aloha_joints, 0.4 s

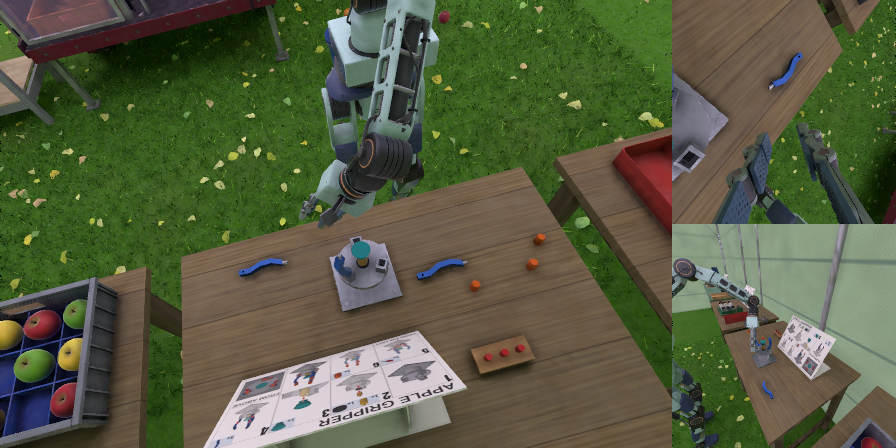R joints -1 49 -26 80 -16 63 19, 523 -285 1042, -27 -49 -83, -40 -73 56, 35. Torso joints 452. Base. Camera 958 -258 1725, -51 2 -86, 23 96 -12
[-0.025, 0.854, -0.452, 1.389, -0.274, 1.094, 0.338, 0.25, 0.452, 0.000, 0.000, 0.000]

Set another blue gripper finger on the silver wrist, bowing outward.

[-0.018, 0.845, -0.438, 1.414, -0.302, 1.059, 0.268, 0.28, 0.452, 0.000, 0.000, 0.000]
